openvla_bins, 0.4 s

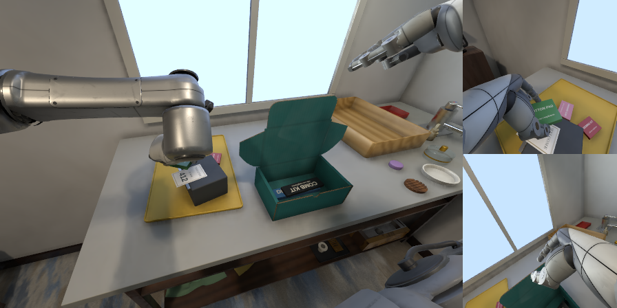R 246 -179 358, -63 24 74, 57 -51 65, 12, tips 15 30 134, 16 71 135, 7 47 80, -11 44 72. L -137 8 520, 17 34 92, 96 17 -23, 32, tips 13 -18 134, 16 -83 136, 7 -49 68, -11 -47 60. Base. Head -22 38. Camera 464, 0 -78 -62

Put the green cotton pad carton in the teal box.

128 128 128 128 128 128 31 128 128 128 128 128 128 128 128 128 128 128 128 184 156 92 128 160 154 42 127 127 129 127 127 128 128 128 128 128 128 128 128 128 128 128 128
